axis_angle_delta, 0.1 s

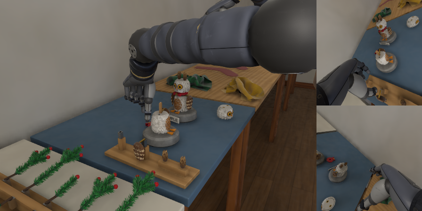R 479 -172 320, 0 0 -100, 100 0 0, 96, tips 15 -12 123, 21 106 124, 4 106 125, -13 107 122, -28 104 102. L 558 274 144, 1 2 -100, -61 79 0, 29, tips 15 -16 125, 15 -77 126, 6 -44 74, -10 -40 66, -22 -39 60. Base. Camera 245 855 410, 40 -85 -35, -91 -42 -1

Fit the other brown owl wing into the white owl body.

right position: 0.0 0.0 0.0
left position: -0.1 1.9 -0.7; rotation: -0.03 0.02 1.00 15.0; gripper: 2.9; thumb: 0.0 0.0 0.0; index: 0.0 0.0 0.0; middle: 0.0 0.0 0.0; little: 0.1 0.0 -0.1
base: 0.0 0.0 0.0
